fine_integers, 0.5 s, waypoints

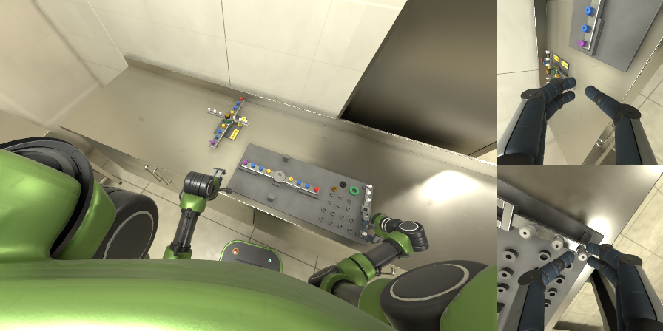R 346 -473 64, -11 -4 -99, -90 -41 12, 17, tips 0 -17 145, 12 17 146, -12 17 146. L 394 219 212, 77 0 -64, -64 0 -77, 13, tips 0 16 145, 12 -14 146, -12 -14 146. Base. Camera 94 15 941, 46 12 -88, 24 -97 0
34631,-47290,6368,25621,-16514,-1087,1729,0,-1724,14501,1151,1703,14623,-1152,1725,14648,39386,21924,21224,-17028,17031,-7932,1314,0,1584,14506,1151,-1441,14649,-1152,-1441,14649,0,0,0

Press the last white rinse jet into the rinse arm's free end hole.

32895,-47983,8190,25625,-16509,-1095,1819,0,-1779,14499,1152,1712,14622,-1151,1751,14648,39379,21876,21240,-17040,17037,-7910,1340,0,1664,14603,1152,-1476,14661,-1152,-1476,14661,-6,0,-6
